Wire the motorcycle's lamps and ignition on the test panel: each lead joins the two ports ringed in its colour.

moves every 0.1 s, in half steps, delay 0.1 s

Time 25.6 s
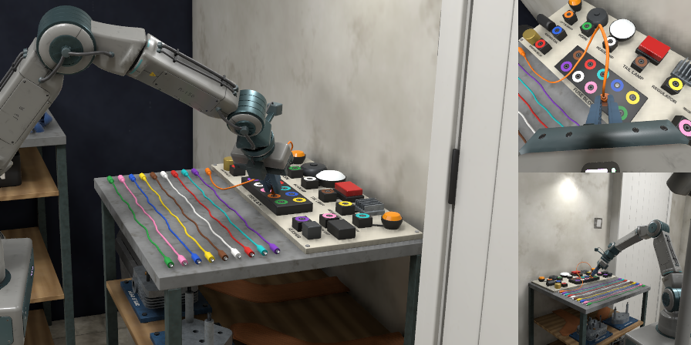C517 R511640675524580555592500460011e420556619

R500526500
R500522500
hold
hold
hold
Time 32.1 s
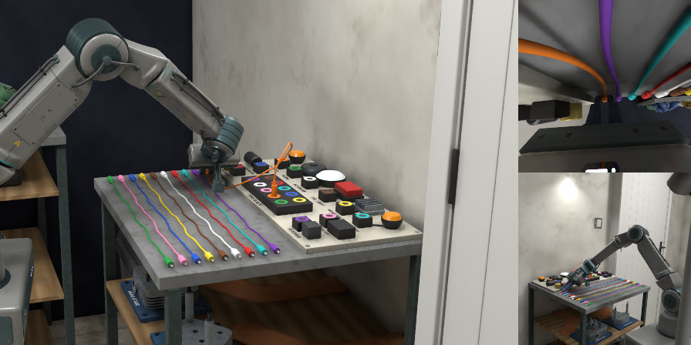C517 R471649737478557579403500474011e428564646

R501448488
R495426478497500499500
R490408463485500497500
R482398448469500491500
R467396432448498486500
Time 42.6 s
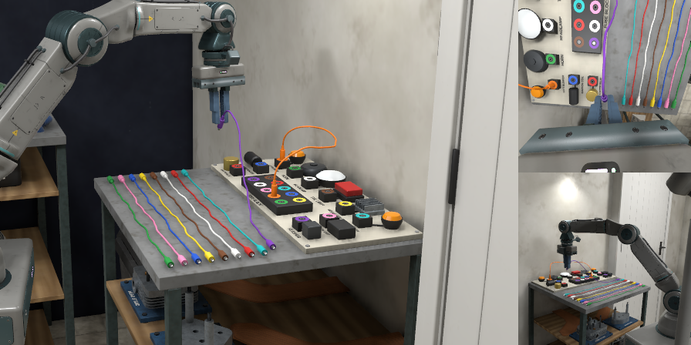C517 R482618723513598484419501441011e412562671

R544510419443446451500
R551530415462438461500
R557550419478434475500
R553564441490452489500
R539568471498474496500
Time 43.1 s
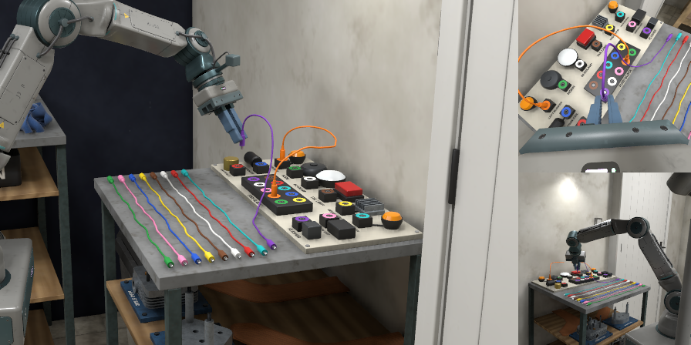C517 R494625705551581473454499411011e402553665

R526556493
R517540498
R507520501
hold
hold
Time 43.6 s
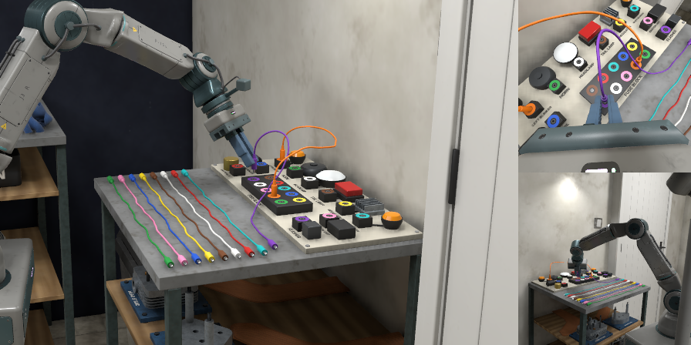C517 R499635704554581476460500408011e405555664

hold
hold
R499508503501500502500
R499516503
R499520503501500502500
R498520501
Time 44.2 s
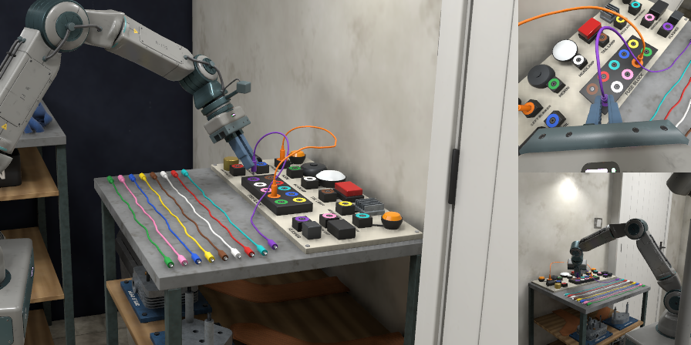C517 R499637704553582477460500408011e406555665

R500520500
R500522500
R500524500e511506499
R498528501
R498528501
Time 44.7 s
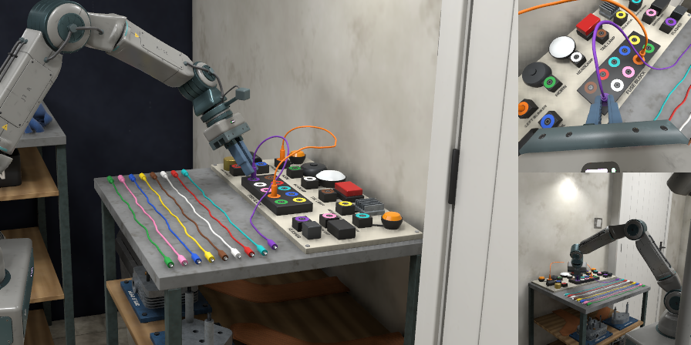C517 R499641704554581477460500408011e407556665

R498524501
R498522501
hold
hold
hold
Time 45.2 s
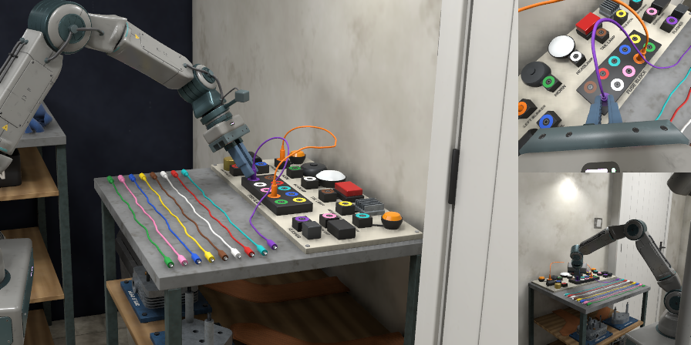C517 R499642704554581477460500408011e407556665

hold
R498514501
R498506501
R498502501
R498500501500500504510
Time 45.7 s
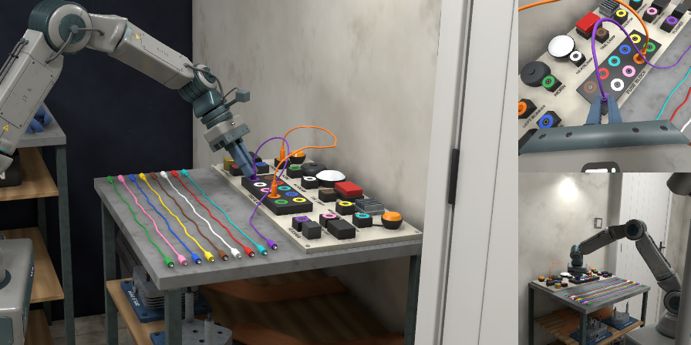C517 R499642704553581477460500408011e407556665

R498498501501500502508
hold
R500498500
R498498501
R493488504
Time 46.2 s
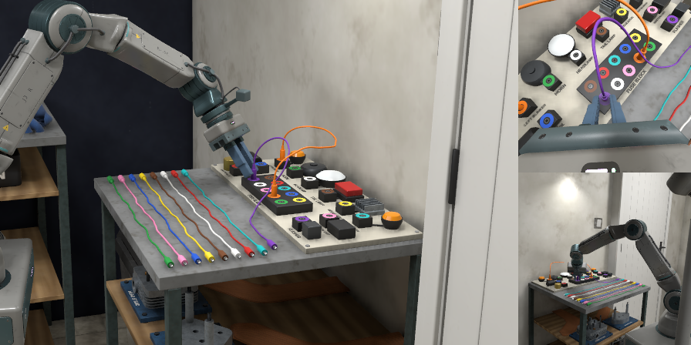C517 R499641704553582477460500408019e407556665

R483474506
R472454510
R459436512
R448412509
R445400497501496502500
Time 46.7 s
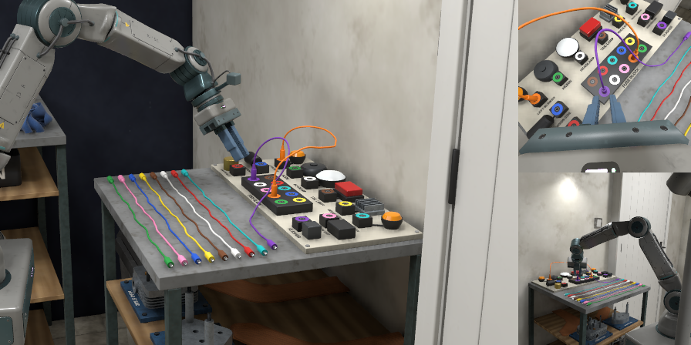C517 R492631706553582477460500408019e402553663

R460410462504482512500
R482432426507464526500
R504466408506448537500
R516492413505436545500
R524512416501428549500
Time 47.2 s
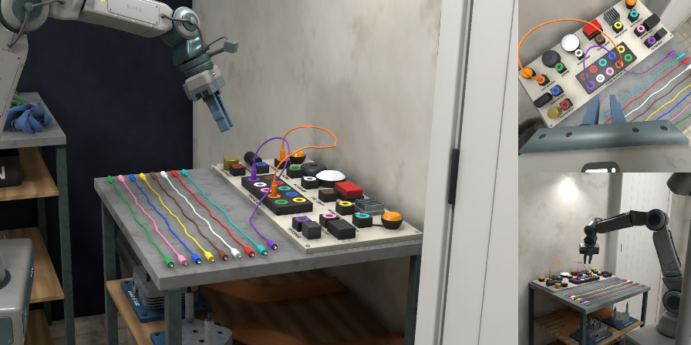C517 R487614691537593496493498400019e393544644

R527514412497424551500
R525516413488424551500
R526518415483424549500
R526520415475424547500
R528522411468422543500
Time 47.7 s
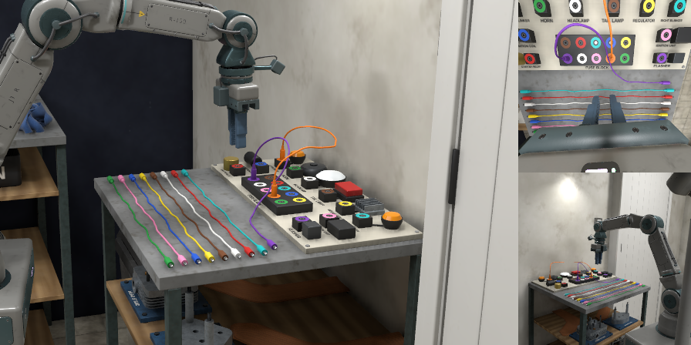C517 R493617671499600499551500414019e409550639

R528522416461422538500
R531524416457422534500
R529524417453422527500
R530526419450422521500
R529526422448422513500
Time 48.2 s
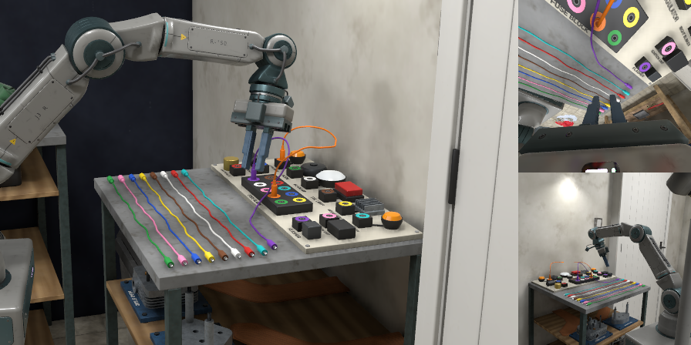C517 R501623649484589457594500466019e427563642

R529530426446424505500
R528536424449426497500
R528544424452430494500
R525554431465448493500
R520558447481470494500
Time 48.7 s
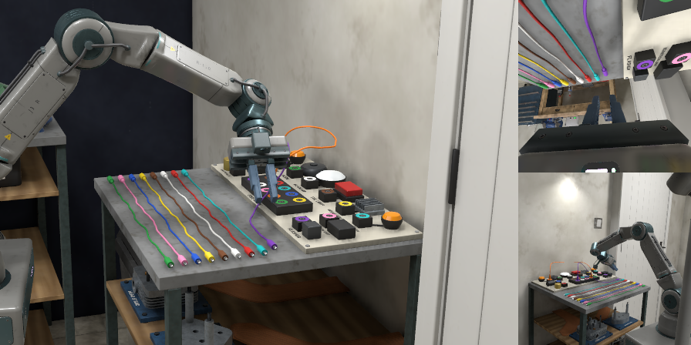C517 R508633629521561424596501527019e422559644

R511552465494488497500e512506489
R506540481
R502524495
hold
hold
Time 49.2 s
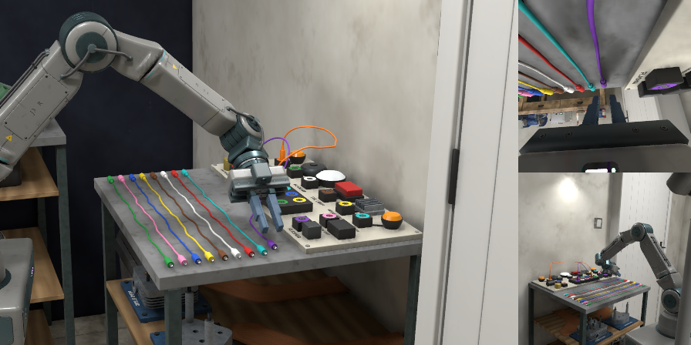C517 R510643623528557423594500535019e424560642

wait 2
R499512503
R499522503502498499500
R499530503
R500530500
R500524500
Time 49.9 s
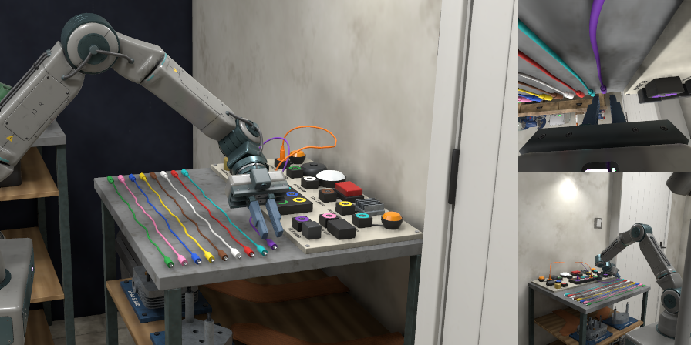C517 R510647624529558424593500536019e426562643

R500514500
R500506500
hold
hold
R500500500500500500481
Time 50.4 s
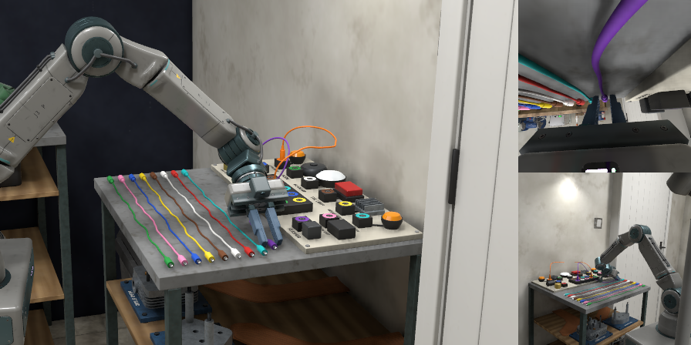C517 R510650624529558424593500536019e427562644

hold
hold
hold
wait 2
R499486503
R498468505503500501500
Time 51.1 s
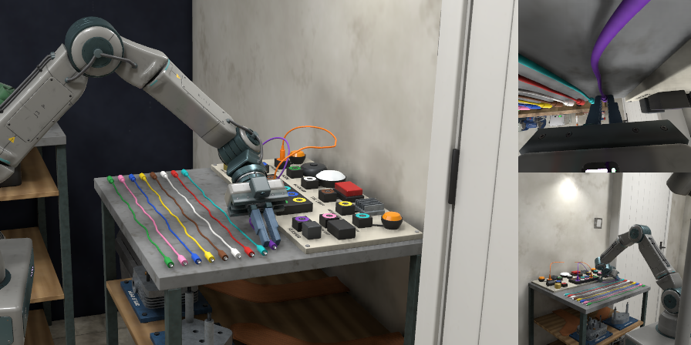C517 R510649624529557424593500536011e427562644

R500446509514500506500
R500436509531502513500
R502432508556502521500
R505434509575502527500
R511434512587504529500
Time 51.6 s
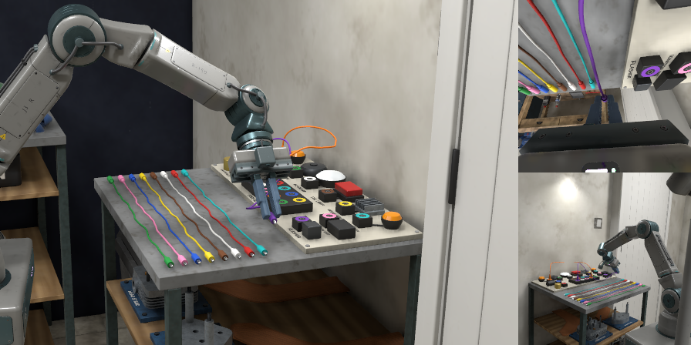C517 R510634626519583448594500534011e420555632

R518436518590512530500
R524444521586528523500
R528454524582542519500
R528466533580552511500
R527480540580554506500
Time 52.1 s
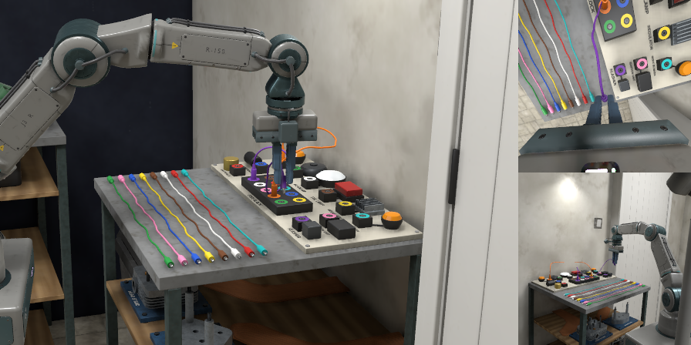C517 R516620632499599516600499508011e428563615

R523512540575556497500
R521544536566558493500e465488432
R520566530544552493500
R523570522521542496500
R519560515504524500500
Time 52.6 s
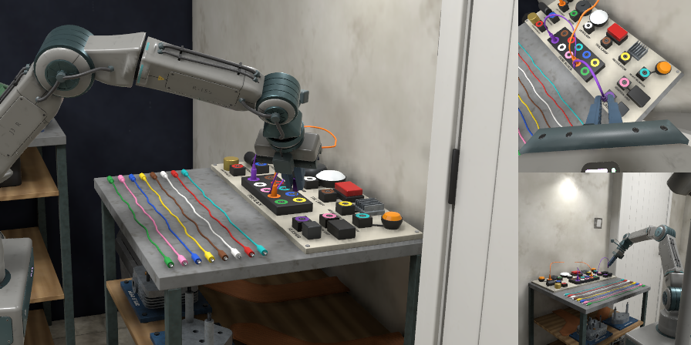C517 R521628640518581555594501467011e424562604

R513542507
R507522501
R503510501
hold
hold
